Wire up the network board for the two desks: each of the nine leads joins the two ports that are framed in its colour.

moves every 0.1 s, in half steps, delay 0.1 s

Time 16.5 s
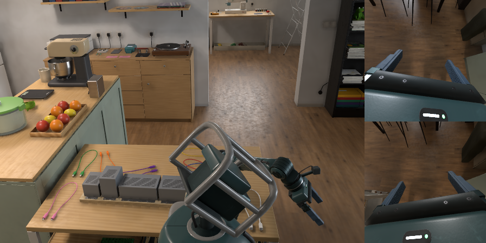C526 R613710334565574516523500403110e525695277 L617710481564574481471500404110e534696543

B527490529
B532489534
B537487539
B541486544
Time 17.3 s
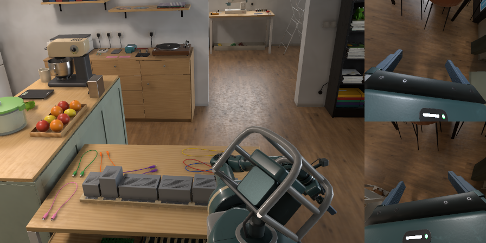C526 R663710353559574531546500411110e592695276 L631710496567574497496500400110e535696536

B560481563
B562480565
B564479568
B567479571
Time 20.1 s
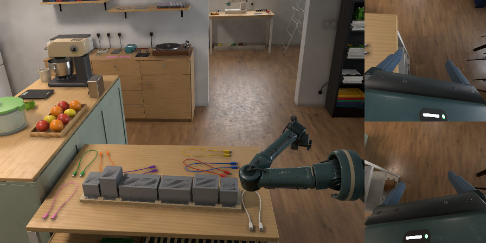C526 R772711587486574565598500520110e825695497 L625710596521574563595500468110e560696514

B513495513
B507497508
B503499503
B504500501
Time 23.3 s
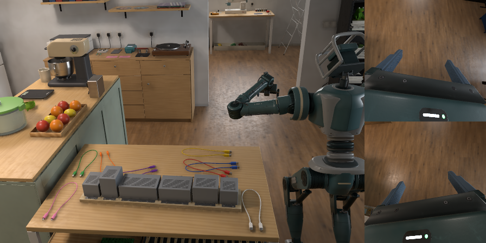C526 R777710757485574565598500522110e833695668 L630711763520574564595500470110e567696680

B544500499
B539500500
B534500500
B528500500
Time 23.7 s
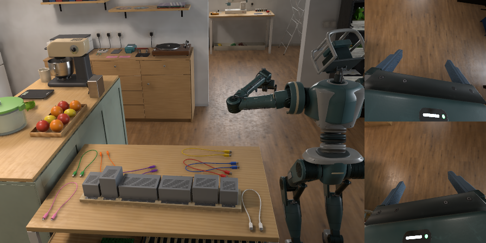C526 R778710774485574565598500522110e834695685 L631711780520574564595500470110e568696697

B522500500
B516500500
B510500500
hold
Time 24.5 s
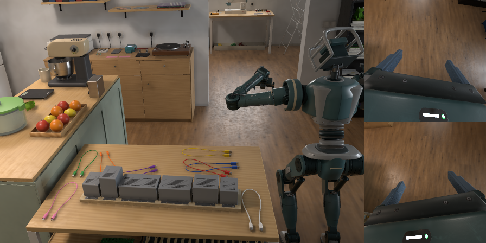C526 R775710786483574565597500524110e833695699 L628710788518574564596500472110e567696704

B525509528
B530511534
B535513539
B539515544
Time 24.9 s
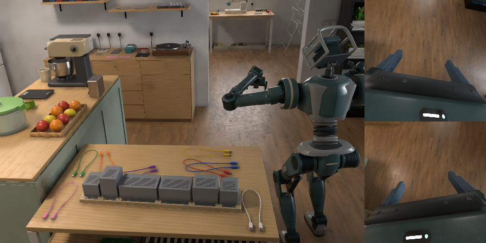C526 R760710805477574563594500534110e825695724 L613710793512574566598500482110e560696703

B543517550
B547518555
B551520559
B554522563
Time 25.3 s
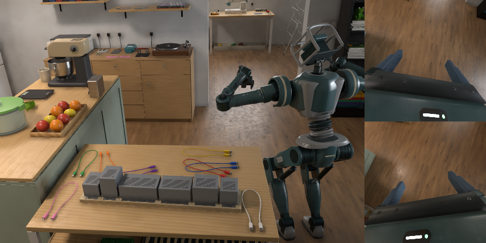C526 R731710833468574558588500548110e809695763 L588710798502574567600500498110e550696701

B558524567
B561525571
B563525573
B565526576
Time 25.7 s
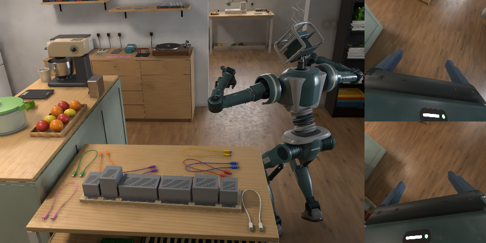C526 R687711862456574550576501565110e777695809 L554710798488574566598500519110e538696695

B567528578
B568529579
B569529580
B570529582
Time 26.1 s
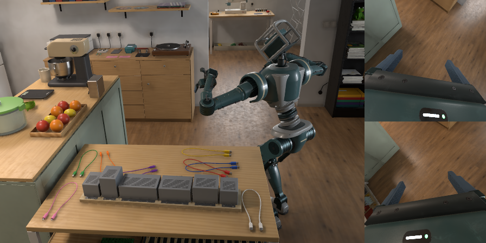C526 R631710882446574539558500581110e732695853 L517710789473574561591500541110e525696685

B569529582
B569529581
L499500498 B569529580
B568528579
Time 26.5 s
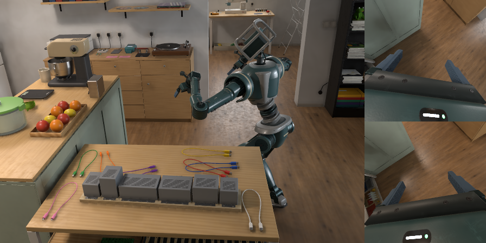C526 R571710889438574525537500593110e676695885 L483710771459574553579500562110e515695673

B566528577
B564527575
B562525572
B560524569
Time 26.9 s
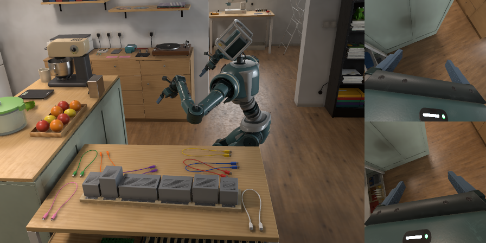C526 R515710882434575510516500599110e618695901 L455710748448574542563500578110e509695659

B556522565
B553521561
B549519557
B545518552
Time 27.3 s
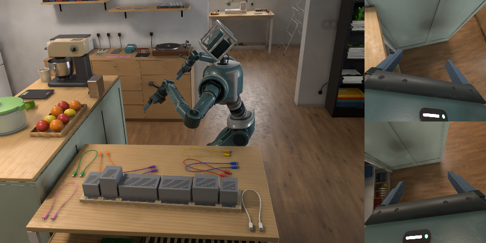C526 R471711868433575498497500600110e568695905 L436710724441574532548500588110e506695647

B540516547
B536514542
B531511536
B527509530
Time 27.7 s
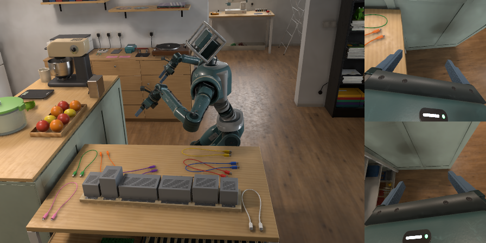C526 R442710853434574489484500599110e535695903 L427710706438574524536500593110e505695638

B521507524
B516506519
B511504513
hold
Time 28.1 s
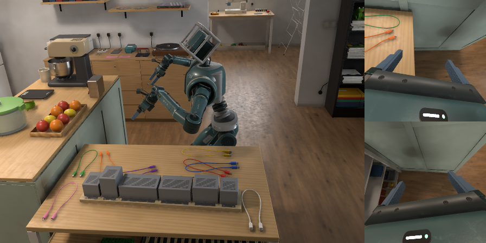C526 R430710845435574485479500598110e519695900 L423710698436574521530500595110e506695634

B501500503
B500500507
B501500514
B502500522
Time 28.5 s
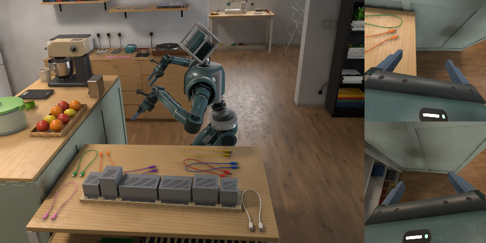C526 R428710842435574484476500597110e516695899 L424710695436574519528500596110e508696634

B503501529
B503501535
B504501541
B504500547
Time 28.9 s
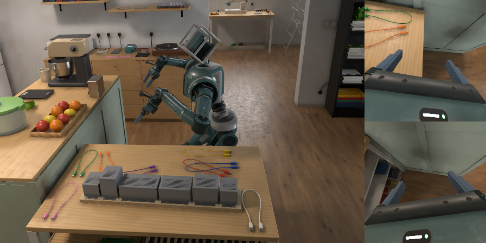C526 R420710831437574478467500594110e501695896 L431710684434574513519500598110e520696631

B504500553
B504501559
B505501564
B506501568
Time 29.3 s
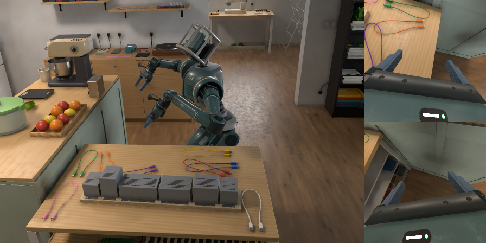C526 R408710810442574467451500587110e477695888 L444710667433574501502500600110e542695630

B506501572
B506501576
B506501578
B506501581
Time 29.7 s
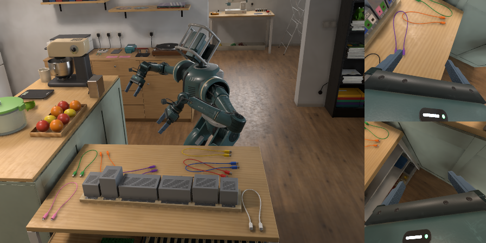C526 R399710780451574455433500574110e449695872 L466710649434574486479500598110e569695635

B507501583
B507501585
B507501587
B507502586
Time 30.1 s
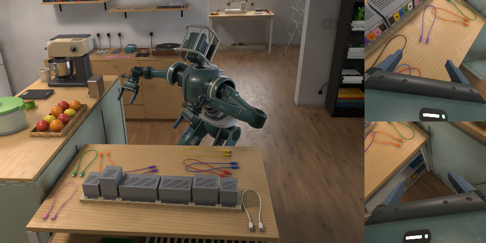C526 R397711745463574444417500555110e422695846 L494710634440574470456500590110e598695646

B507502585
B507501585
B506501584
B506501582
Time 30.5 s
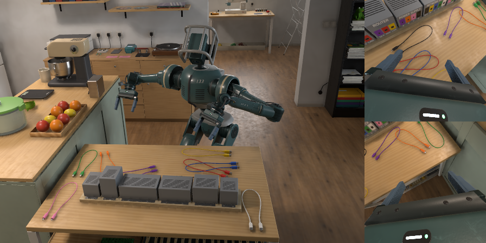C526 R404710710479574437405500532110e403695814 L526710627449574456434500576110e623695665

B506501579
B506501576
B506501573
B506501568
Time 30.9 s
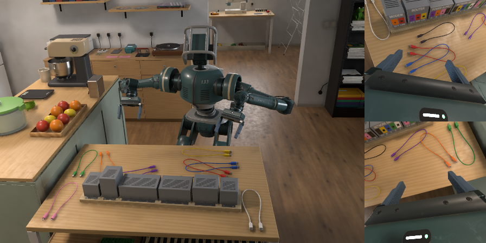C526 R417710681494574434401500510110e393695782 L555710628461574446419500559110e641695687

B505501564
B504501559
B504501554
B504501548
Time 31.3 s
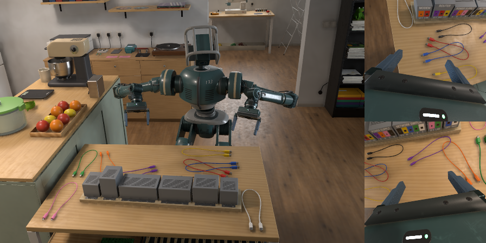C526 R433710661506574433400500492110e390695756 L578710634471574440410500543110e651695707

B504500542
B503500536
B502500529
B502501522
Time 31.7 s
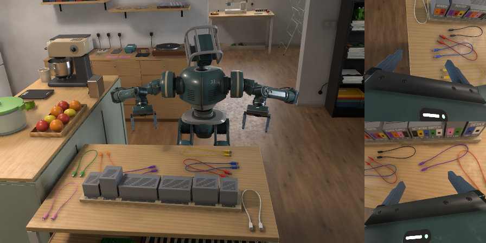C526 R443710650513574434402500481110e391695740 L590710639478574437406500533110e656695720

B501500515
B501500509
hold
hold
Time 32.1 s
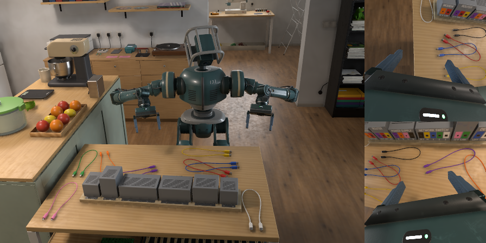C526 R447710647515574435402500478110e391695735 L594710641480574436405500530110e657695724

hold
hold
E493499
E473497
E449494
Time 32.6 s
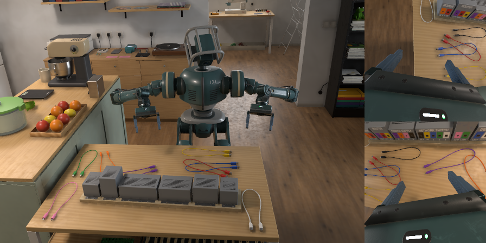C526 R447710647515574435402500478110e391695736 L594710641480574436405500530110e657696723

E437493
E447494
hold
hold
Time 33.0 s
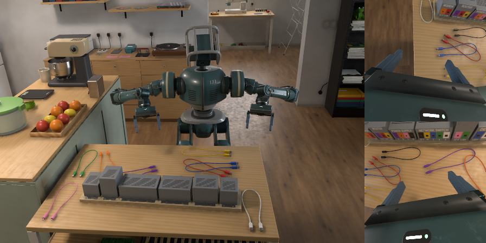C526 R447710647515574435402500478110e391695736 L594710641480574436405500530110e657696723

hold
hold
hold
hold
R502500498
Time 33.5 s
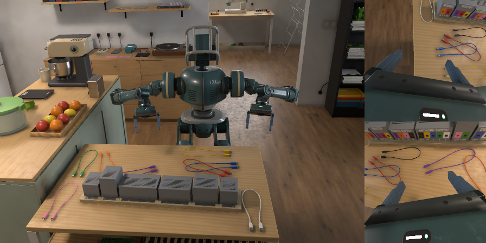C526 R447710647515574435402500478110e391695736 L594710641480574436405500530110e657696723

R508504494500496502500
R519510485502490504460
R539518468504480508460
R560526453505470512460
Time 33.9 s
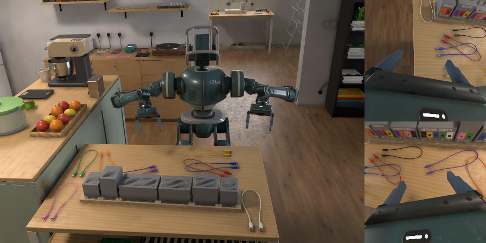C526 R451712643518576437404498471096e394703727 L594710641480574436405500530110e657696723

R580534441505460514460
R593538432505454516460
R599540428505450516460
R599540428505450516460
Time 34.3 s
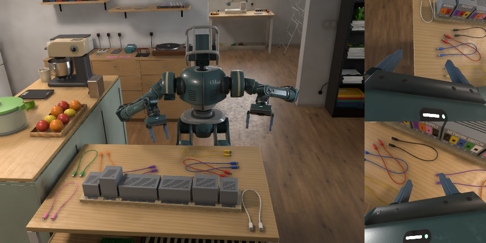C526 R470720630527581448420489441060e408713704 L594710641480574436405500530110e657696723

R599540426503450514461
R599540426501450512500
R597542428498448508500
R597542428498448506500
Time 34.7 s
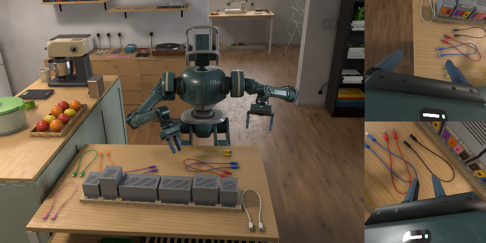C526 R492728614536585461449483415024e426715687 L594710641480574436405500530110e657696723

R597540426498448504500
R595538428496450504500
R585536436496456502500
R570530447496464500500
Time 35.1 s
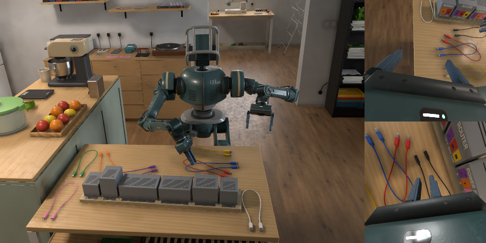C526 R512736600544586476484481403021e447710674 L594710641480574436405500530110e657696723

R546520462496474500500
R527512477498486500500
R509506488500494500500
R504504494
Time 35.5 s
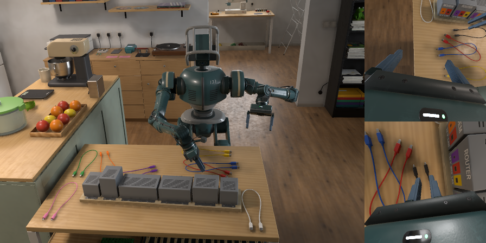C526 R519739594546587481498480402021e458706670 L594710641480574436405500530110e657696723

hold
hold
hold
R510508498498500510500
R520516493499502522500
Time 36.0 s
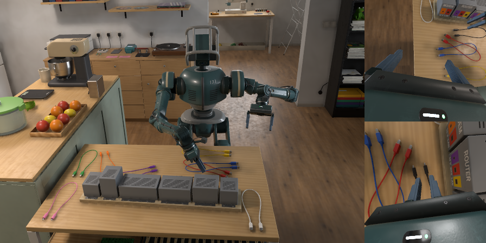C526 R519740594546587481498479402021e460706670 L594710641480574436405500530110e657696723

R532532489501502530500
R533548485501502530500
R527558487501500518500
R517554487498500506500
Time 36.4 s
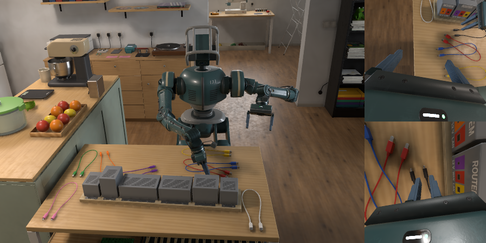C526 R526747591528594481501479402021e476700668 L594710641480574436405500530110e657696723

R510542492
R508526494
R504514498
R504514498500500500479
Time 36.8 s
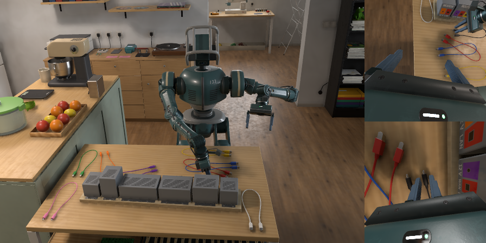C526 R527753590526594480502479402021e482699669 L594710641480574436405500530110e657695723

hold
hold
hold
hold
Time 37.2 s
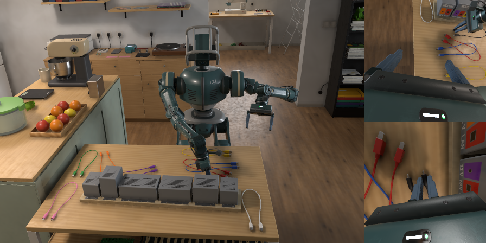C526 R527754590526595481502479402012e483699669 L594710641480574436405500530110e657696723

hold
hold
hold
R500506498 L493504484500500500460
R498496500 L485506469500500500460
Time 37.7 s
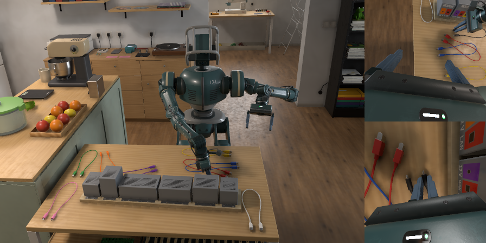C526 R528754590526594480502479402012e483699669 L594710641480574436405500530110e656697722

R496478502 L470510441502500500460
R492456504500502500500 L453512418502500500460
R488442504502504500500 L438516397502502500460
R482440505502510500500 L431520385502502498460
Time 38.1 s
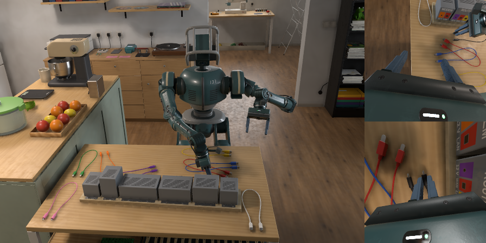C526 R527748590526594480501479402012e477699668 L586713627479575437405499530077e644710701

R468450505506524498500 L429522379502500498460
R452464506508542498500 L429522379500500498462
R436478505512560497500e442504500 L429522377500500500500
R424490505514574497500 L429520377502500500500
